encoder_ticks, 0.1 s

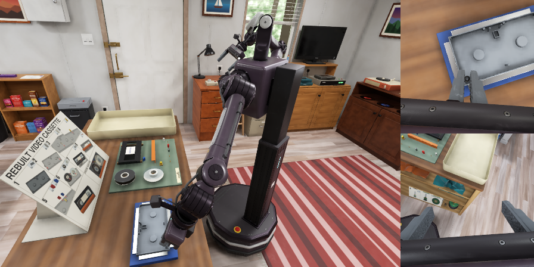R joints 129 68 -65 146 -65 32 -63, 324 -47 388, 40 59 -71, 92 -28 29, 110. L joints 66 132 -139 53 10 54 -84, -116 817 62, 38 23 -90, 52 -86 0, 8. Torso joints 728. Base. Camera -420 1036 642, 56 -66 -50, -75 -66 4
3520,2822,1310,3709,1312,2416,1332,110,2800,3552,461,2653,2159,2662,1089,8,728,0,0,2048

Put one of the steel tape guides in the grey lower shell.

3520,2822,1310,3709,1312,2415,1333,110,2807,3551,455,2653,2159,2659,1086,0,728,0,0,2048
